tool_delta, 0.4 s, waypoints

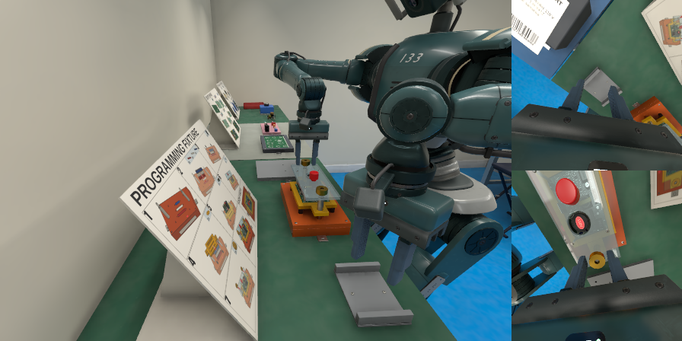R 147 277 690, 0 100 -1, -100 0 8, 37. L 163 257 259, 0 100 0, -54 0 84, 45. Base. Camera 400, -1 41 91, 100 2 0

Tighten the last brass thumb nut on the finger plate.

R500500500500500525463 L500500500500500500500
